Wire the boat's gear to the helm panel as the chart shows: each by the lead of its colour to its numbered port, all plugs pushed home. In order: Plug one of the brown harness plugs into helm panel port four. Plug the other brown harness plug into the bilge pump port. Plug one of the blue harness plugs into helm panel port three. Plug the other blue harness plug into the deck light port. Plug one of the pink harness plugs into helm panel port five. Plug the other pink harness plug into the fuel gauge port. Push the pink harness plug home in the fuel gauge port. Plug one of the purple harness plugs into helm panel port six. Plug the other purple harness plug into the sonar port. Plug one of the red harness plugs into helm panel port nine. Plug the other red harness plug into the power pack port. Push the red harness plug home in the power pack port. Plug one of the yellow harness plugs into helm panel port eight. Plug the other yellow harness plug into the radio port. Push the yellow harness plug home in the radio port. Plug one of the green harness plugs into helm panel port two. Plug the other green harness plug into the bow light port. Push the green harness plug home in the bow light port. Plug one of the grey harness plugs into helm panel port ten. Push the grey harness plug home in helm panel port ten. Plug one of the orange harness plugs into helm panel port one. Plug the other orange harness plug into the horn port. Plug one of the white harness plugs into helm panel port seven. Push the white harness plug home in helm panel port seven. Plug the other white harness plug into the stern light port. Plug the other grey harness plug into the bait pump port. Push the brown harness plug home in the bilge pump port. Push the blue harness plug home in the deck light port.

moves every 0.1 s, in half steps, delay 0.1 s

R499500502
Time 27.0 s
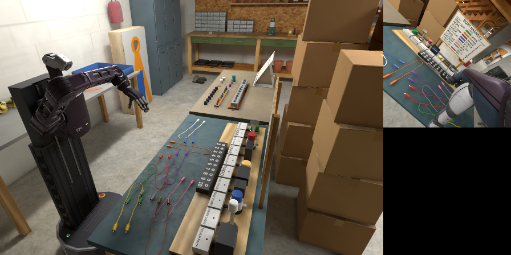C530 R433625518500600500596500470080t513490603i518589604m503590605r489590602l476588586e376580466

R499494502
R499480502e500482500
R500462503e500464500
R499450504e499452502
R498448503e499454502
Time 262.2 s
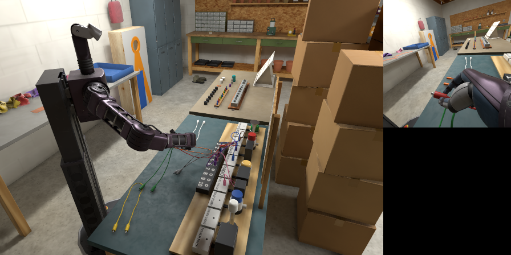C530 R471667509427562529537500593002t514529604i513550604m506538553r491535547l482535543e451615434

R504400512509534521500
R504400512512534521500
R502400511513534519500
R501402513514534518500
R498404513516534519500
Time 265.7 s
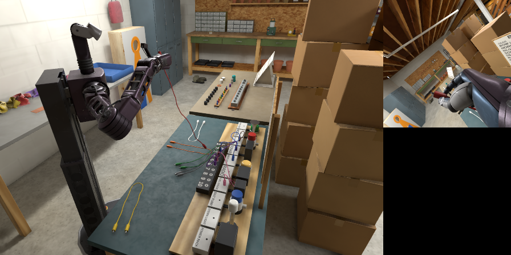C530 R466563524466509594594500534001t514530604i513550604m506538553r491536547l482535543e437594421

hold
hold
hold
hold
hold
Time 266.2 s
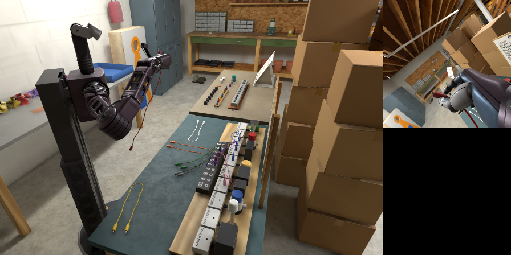C530 R466563524466509594594500534001t514530604i513550604m506538553r491536547l482535543e437594421

hold
hold
hold
hold
hold
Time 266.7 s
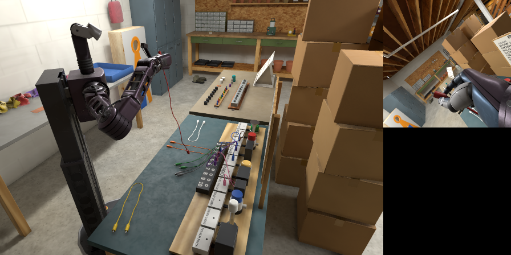C530 R466563524466509594594500534001t514530604i513550604m506538553r491536547l482535543e437594421

hold
hold
hold
hold
hold
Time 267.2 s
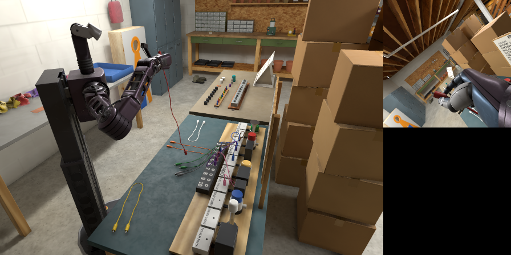C530 R466563524466509594594500534001t514530604i513550604m506538553r491536547l482535543e437594421

hold
hold
hold
hold
hold
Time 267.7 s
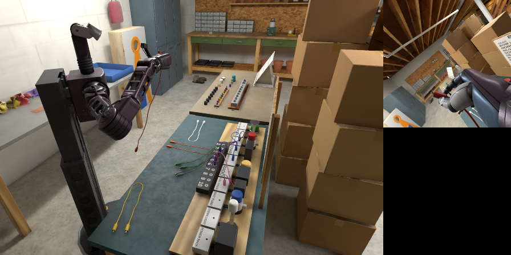C530 R466563524466509594594500534001t514530604i513550604m506538553r491536547l482535543e437594421

hold
hold
hold
hold
hold
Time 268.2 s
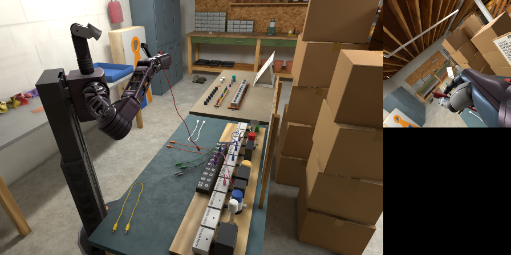C530 R466563524466509594594500534001t514530604i513550604m506538553r491536547l482535543e437594421

hold
hold
Rt500514494
hold
hold
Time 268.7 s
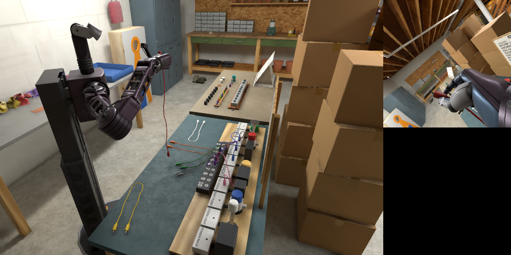C530 R466563524466509594594500534001t514530604i513550604m506538553r491536547l482535543e437594421

hold
hold
hold
hold
hold
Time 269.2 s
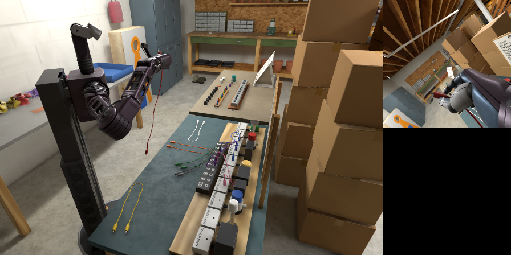C530 R466563524466509594594500534001t514530604i513550604m506538553r491536547l482535543e437594421

hold
hold
hold
hold
hold
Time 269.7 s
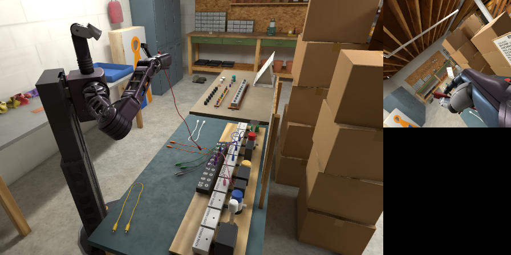C530 R466563524466509594594500534001t513530604i513550604m506538553r491536547l482535543e437594421

hold
hold
hold
hold
hold
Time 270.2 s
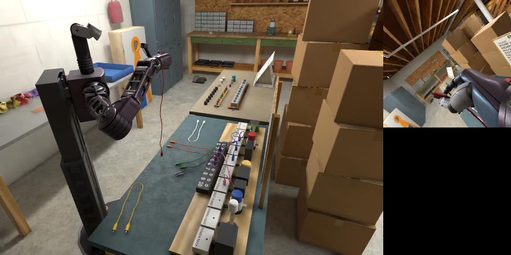C530 R466563524466509594594500534001t513530604i513550604m506538553r491536547l482535543e437594421

hold
hold
hold
hold
hold
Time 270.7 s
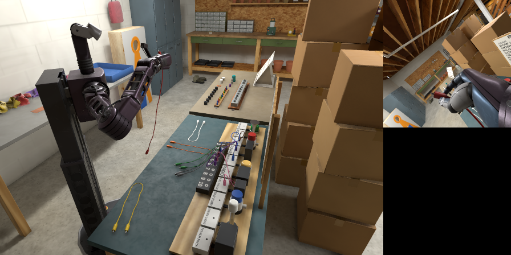C530 R466563524466509594594500534001t513530604i513550604m506538553r491536547l482535543e437594421

hold
hold
hold
hold
hold
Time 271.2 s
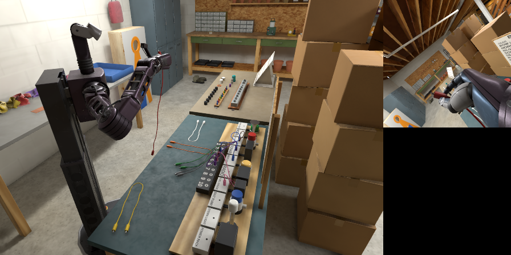C530 R466563524466509594594500534001t513530604i513550604m506538553r491536547l482535543e437594421

hold
hold
hold
hold
hold
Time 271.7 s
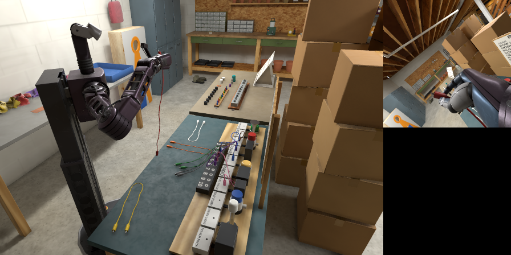C530 R466563524466509594594500534001t513530604i513550604m506538553r491536547l482535543e437594421

hold
hold
hold
hold
hold
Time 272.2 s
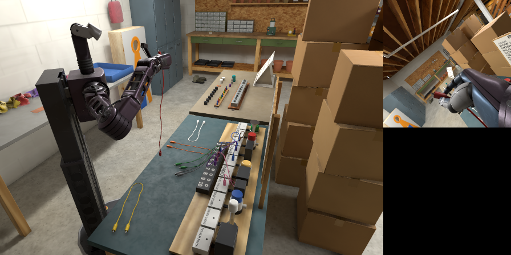C530 R466563524466509594594500534001t513530604i513550604m506538553r491536547l482535543e437594421

Rt502514495
hold
hold
hold
hold
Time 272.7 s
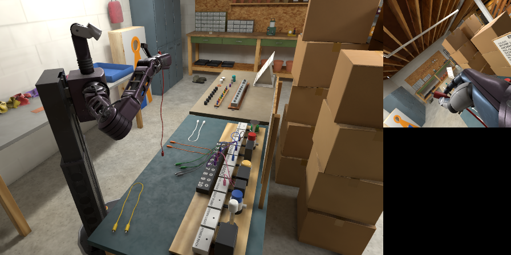C530 R466563524466509594594500534002t514529604i513550604m506538553r491536547l482535543e437594421

hold
hold
hold
hold
hold
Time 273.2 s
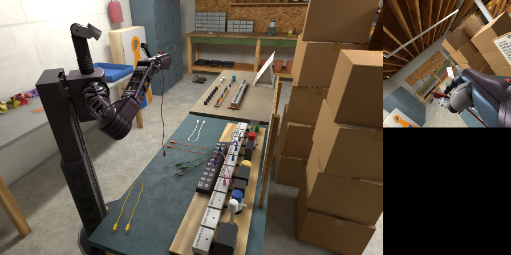C530 R466563524466509594594500534002t514529604i513550604m506538553r491536547l482535543e437594421

hold
hold
hold
hold
hold
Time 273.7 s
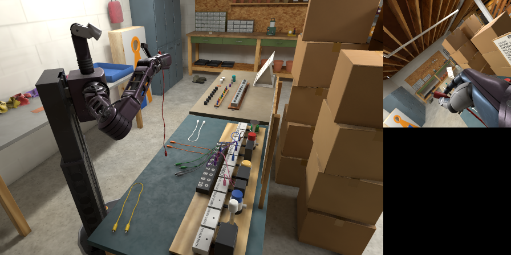C530 R466563524466509594594500534002t514529604i513550604m506538553r491536547l482535543e437594421

hold
hold
hold
hold
hold
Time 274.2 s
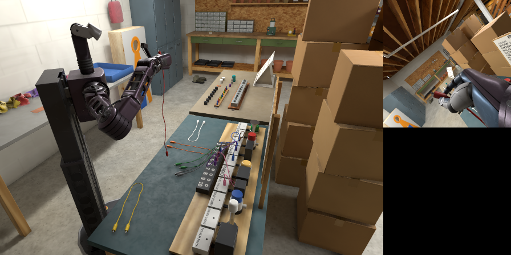C530 R466563524466509594594500534002t514529604i513550604m506538553r491536547l482535543e437594421

hold
hold
hold
hold
hold
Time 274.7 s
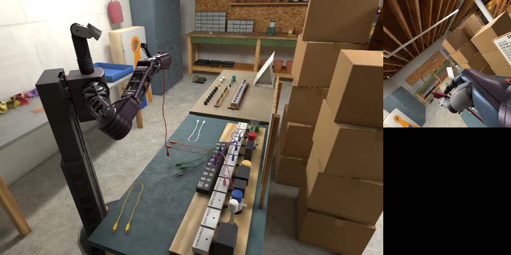C530 R466563524466509594594500534002t514529604i513550604m506538553r491536547l482535543e437594421

hold
hold
hold
hold
hold
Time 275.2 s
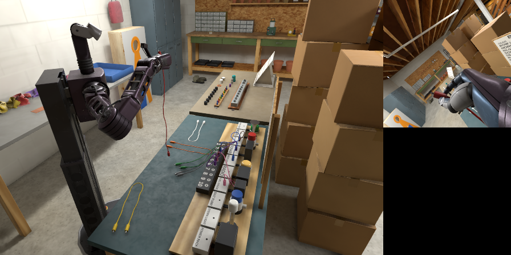C530 R466563524466509594594500534002t514529604i513550604m506538553r491536547l482535543e437594421

hold
hold
hold
hold
hold
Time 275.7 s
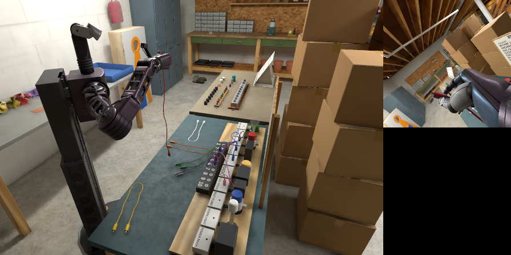C530 R466563524466509594594500534002t514529604i513550604m506538553r491536547l482535543e437594421

hold
hold
hold
hold
hold
hold
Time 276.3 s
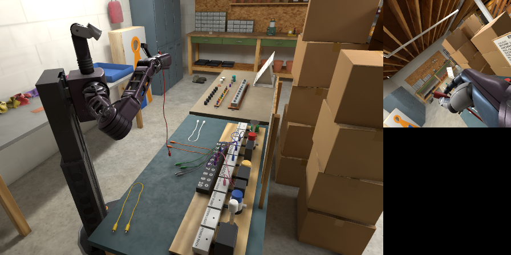C530 R466563524466509594594500534002t514529604i513550604m506538553r491536547l482535543e437594421

hold
hold
Rt500514496i502486495
hold
hold
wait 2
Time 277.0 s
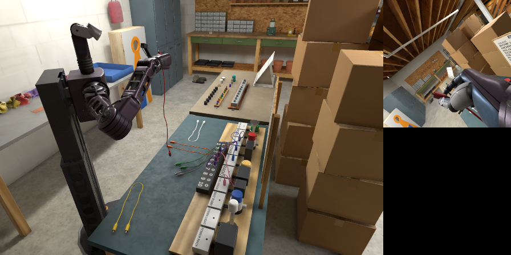C530 R466563524466509594594500534002t513529604i513550605m506538553r491536547l482535543e437594421

hold
hold
R500502503498500499500
R505516496494498498500
R514532488486498495500
R523550477479496492500
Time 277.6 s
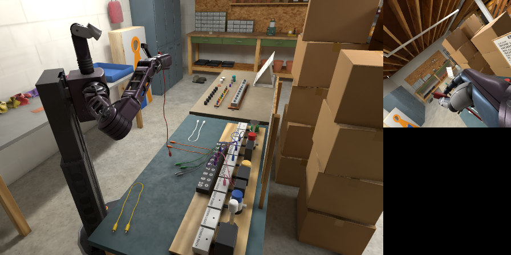C530 R467566523465512593594500535001t513529604i513550605m506538553r491536547l482535543e436594420

R531562470471496489500
R534568470466494486500
R534570470464494484500
R534568470463494483500
R531566470462494485500
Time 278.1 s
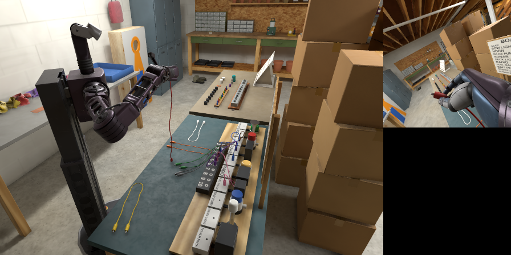C530 R475583515464539585592500539001t513529604i513550605m506538553r491536547l482535543e434596419

R530562472462494485500
R529560474463494483500
R527560475464494482500
R526558477464496482500t502514495
R526556477462496481500
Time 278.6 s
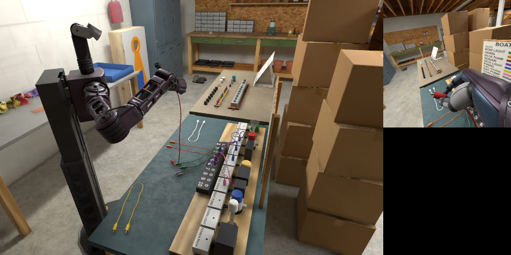C530 R483600506468569565590500544001t513529604i513550605m506538553r491536547l482535543e436597420

R525554479462494481500
R525556479464494482500
R523556477464494482500
R523556477465494480500
R522554479465494480500
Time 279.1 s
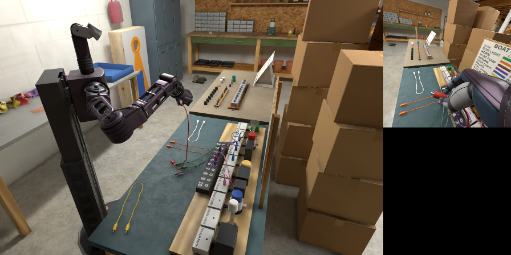C530 R490615499478590538588501548001t514529604i513550605m506538553r491536547l482535543e439598422

R522554479463494479500
R521556481465494480500
R522554479466496478500
R522556479466494478500
R522556479466494478500e506504502
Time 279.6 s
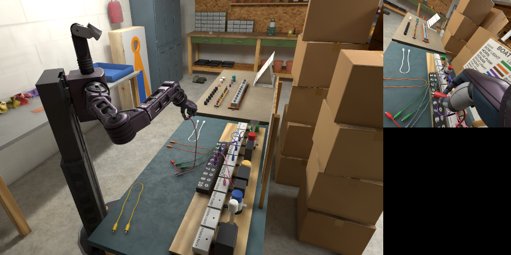C530 R497630492494599508585501552001t514529604i513550605m506538553r491536547l482535543e441600423

R522560479465494477500e505504503
R523558477466494476500
R523560477467494477500
R525562476467494477500
R525564476467496477500
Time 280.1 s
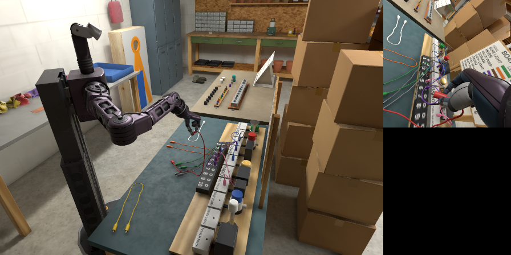C530 R504645485514597479582501557001t514529604i513550605m506538553r491536547l482535543e442603424

R525566476467496477500
R526568474469494475500
R527572473469494475500
R528576471469494475500t500514494
R528582471469494475500
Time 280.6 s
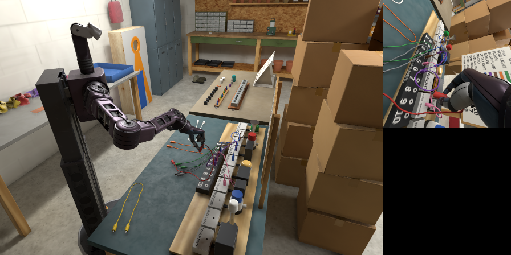C530 R512663477534582455579501561001t514529604i513550605m506538553r491536547l482535543e445610427

R525586471470494474500
R522584476475494477500e514544525
R517580480478496482500e513540524
R512566486486498488500
R509550491
